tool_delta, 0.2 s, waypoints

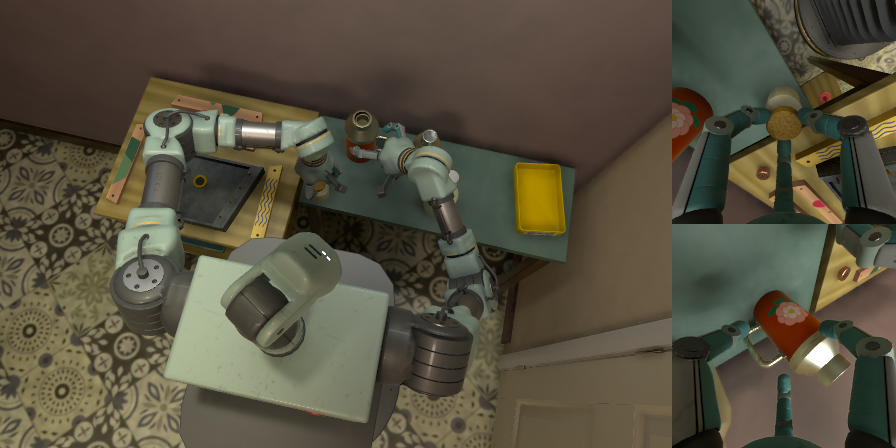R 86 1129 569, -41 72 56, -42 -69 58, 89, tips 0 -51 147, 46 26 147, -46 26 147. L -64 1166 497, 0 100 0, -29 0 -96, 36, tips 0 26 146, 22 -13 146, -23 -13 146. Base. Camera 1238, -1 95 31, 100 1 0

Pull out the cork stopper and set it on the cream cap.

R500500500500501502469t500514500i484491500m516491500 L500500504500500500514t500510500i509495500m491496500 B500500500
